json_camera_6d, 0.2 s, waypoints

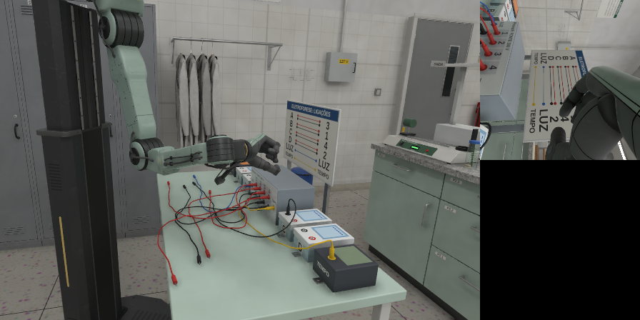R 126 15 1035, 83 44 35, -2 -60 80, 9, tips 22 36 129, 23 76 131, 8 52 89, -13 48 80. Base. Camera 528, 3 -97 -25
{"arm": {"position": [0.126, 0.015, 1.035], "rotation": [-0.559, 0.669, 0.490, -0.018, -0.600, 0.800], "gripper": 0.009, "thumb": [0.022, 0.036, 0.129], "index": [0.023, 0.076, 0.131], "middle": [0.008, 0.052, 0.089], "ring": [-0.013, 0.048, 0.080]}, "base": [0.000, 0.000, 0.000]}

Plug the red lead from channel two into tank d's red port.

{"arm": {"position": [0.119, 0.013, 1.025], "rotation": [-0.561, 0.527, 0.638, 0.199, -0.662, 0.722], "gripper": 0.009, "thumb": [0.022, 0.035, 0.129], "index": [0.023, 0.077, 0.131], "middle": [0.008, 0.052, 0.089], "ring": [-0.014, 0.048, 0.080]}, "base": [0.000, 0.000, 0.000]}
